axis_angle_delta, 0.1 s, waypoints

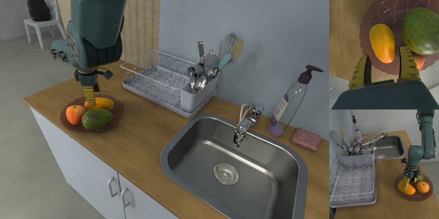R -201 192 924, -5 11 -99, 43 -89 -12, 72. Camera 287 -321 1390, -25 75 -62, 93 36 6

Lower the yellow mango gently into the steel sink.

position: 0.0 0.2 -1.5; rotation: 0.52 -0.85 0.04 0.9; gripper: 7.2
